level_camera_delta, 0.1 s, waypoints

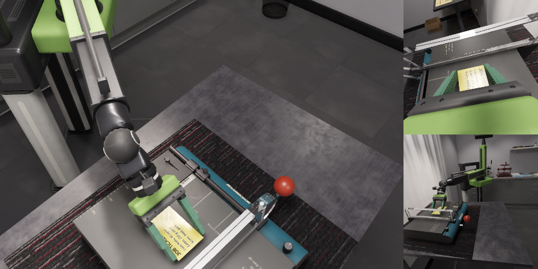R -44 786 336, 50 70 -51, -72 0 -69, 76. Camera 909, -1 77 63, 100 1 0

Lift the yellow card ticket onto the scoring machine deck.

R502509490503500504498
